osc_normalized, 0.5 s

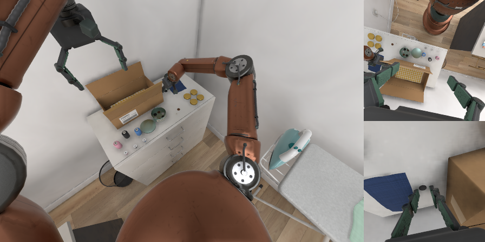R 779 -422 871, 53 0 -85, 0 100 0, 34. L 584 -78 1276, 0 0 -100, 0 100 0, 138. Camera 144 -45 1568, 41 -35 -84, -65 -76 0

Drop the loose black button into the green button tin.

[0.000, 0.000, -0.006, -0.008, 0.004, 0.000, 0.72, 0.000, 0.000, 0.000, 0.000, 0.000, 0.000, -1.00]
